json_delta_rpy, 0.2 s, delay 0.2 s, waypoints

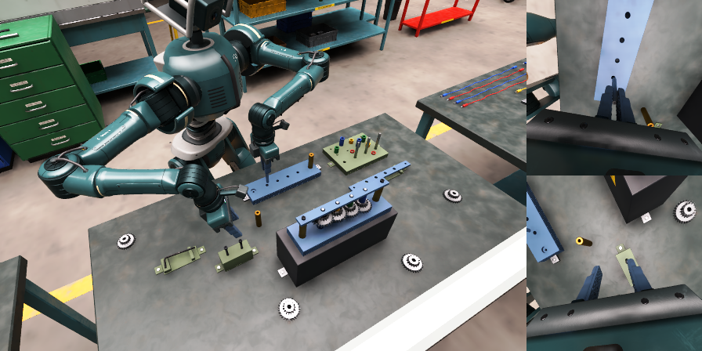R 389 -353 129, 24 23 -94, 71 -71 0, 46. L 335 -109 110, 1 1 -100, 86 -52 0, 9. Base. Camera 722 -667 779, -41 56 -72, 84 54 -6

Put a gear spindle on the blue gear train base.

{"right": {"position": {"x": -0.6, "y": -0.5, "z": 0.0}, "rotation": {"roll": -0.4, "pitch": 0.3, "yaw": 0.1}}, "left": {"position": {"x": -1.8, "y": -1.3, "z": -23.9}, "rotation": {"roll": -0.3, "pitch": 0.7, "yaw": 0.4}, "grip": 0.00}, "base": {"forward": 0.3, "left": -0.5, "turn_left": 0.0}}
